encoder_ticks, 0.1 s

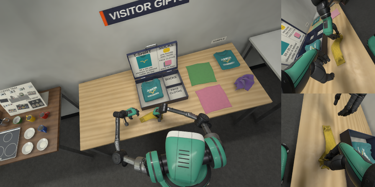R joints 73 10 -58 94 55 -94 10, 487 72 845, -15 -23 -96, 53 80 -27, 0, tips 15 38 125, 22 51 126, 4 50 125, -12 47 122, -28 49 109. L joints 55 57 -20 96 95 -91 -45, 526 289 908, 1 -1 -100, -35 94 -2, 42, tips 15 -18 124, 21 -75 126, 4 -75 125, -13 -76 122, -28 -78 109. Torso joints 165. Base. Camera -13 124 2270, 48 4 -87, -20 -97 -16
2874,2164,1391,3114,2668,982,2162,0,15,38,125,22,51,126,4,50,125,-12,47,122,-28,49,109,2673,2693,1816,3136,3124,1016,1534,42,15,-18,124,21,-75,126,4,-75,125,-13,-76,122,-28,-78,109,165,0,0,2048

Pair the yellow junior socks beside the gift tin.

2903,2154,1368,3081,2696,986,2161,1,19,72,109,19,31,117,5,42,121,-12,47,122,-28,50,109,2672,2693,1816,3135,3124,1017,1534,42,15,-18,124,21,-76,125,4,-75,125,-13,-76,122,-28,-77,110,165,0,0,2048
